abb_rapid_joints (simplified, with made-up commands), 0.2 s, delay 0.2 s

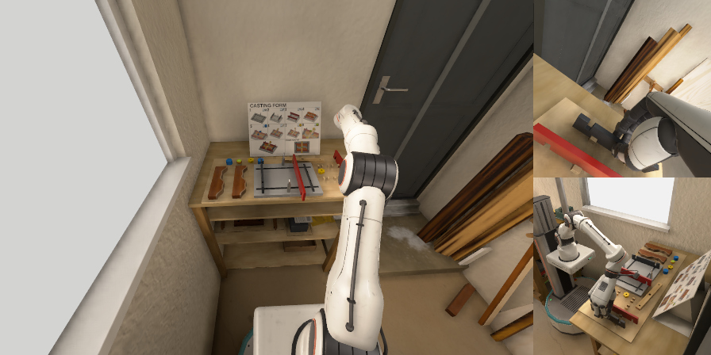R joints 17 43 57 -62 85 57, 734 -335 57, 0 0 -100, 1 -100 0, 4, tips 21 54 176, 34 78 179, 9 79 178, -14 57 89, -30 57 79. Torso joints 406. Camera 27 152 601, 76 -3 -65, -4 -100 0
MoveAbsJ [17.2,42.7,56.9,-61.7,85.0,56.8], v10, fine, tool0;
g_MoveTo 3.8;
Set_thumb [21.3,53.7,176.4];
Set_index [33.7,78.5,178.8];
Set_middle [8.8,79.1,177.6];
Set_ring [-13.6,57.3,88.9];
Set_little [-29.7,56.7,79.5];
Set_torso [405.8];

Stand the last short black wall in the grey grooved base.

MoveAbsJ [17.0,41.9,54.3,-62.4,88.5,53.4], v150, fine, tool0;
g_MoveTo 0.0;
Set_thumb [25.2,85.4,163.1];
Set_index [29.7,59.5,171.8];
Set_middle [7.8,65.4,171.0];
Set_ring [-14.6,58.3,83.5];
Set_little [-29.6,58.0,75.4];
